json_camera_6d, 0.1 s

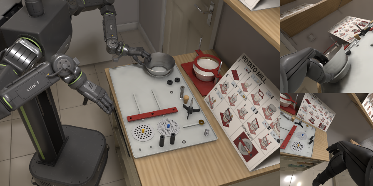R -148 43 986, -1 71 70, 97 16 -15, 81, tips 13 -10 103, 18 89 104, 3 90 105, -11 90 102, -24 88 86. L 34 -167 1521, 63 63 46, -76 36 54, 28, tips 13 -19 104, 19 -60 105, 6 -60 105, -8 -34 55, -18 -32 50. Base. Camera 1012, 0 -71 -70
{"right": {"position": [-0.148, 0.043, 0.986], "rotation": [0.223, -0.684, 0.695, 0.975, 0.161, -0.154], "gripper": 0.081, "thumb": [0.013, -0.010, 0.103], "index": [0.018, 0.089, 0.104], "middle": [0.003, 0.090, 0.105], "ring": [-0.011, 0.090, 0.102], "little": [-0.024, 0.088, 0.086]}, "left": {"position": [0.034, -0.167, 1.521], "rotation": [-0.177, 0.693, -0.699, -0.760, 0.355, 0.545], "gripper": 0.028, "thumb": [0.013, -0.019, 0.104], "index": [0.019, -0.060, 0.105], "middle": [0.006, -0.060, 0.105], "ring": [-0.008, -0.034, 0.055], "little": [-0.018, -0.032, 0.050]}, "base": [0.000, 0.000, 0.000]}

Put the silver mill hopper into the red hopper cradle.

{"right": {"position": [-0.148, 0.044, 0.986], "rotation": [0.223, -0.683, 0.695, 0.975, 0.161, -0.154], "gripper": 0.081, "thumb": [0.013, -0.010, 0.103], "index": [0.018, 0.089, 0.104], "middle": [0.003, 0.090, 0.105], "ring": [-0.011, 0.090, 0.102], "little": [-0.024, 0.088, 0.086]}, "left": {"position": [0.035, -0.166, 1.521], "rotation": [-0.177, 0.693, -0.699, -0.760, 0.355, 0.545], "gripper": 0.023, "thumb": [0.013, -0.024, 0.104], "index": [0.019, -0.056, 0.105], "middle": [0.006, -0.056, 0.105], "ring": [-0.008, -0.034, 0.055], "little": [-0.018, -0.032, 0.050]}, "base": [0.000, 0.000, 0.000]}
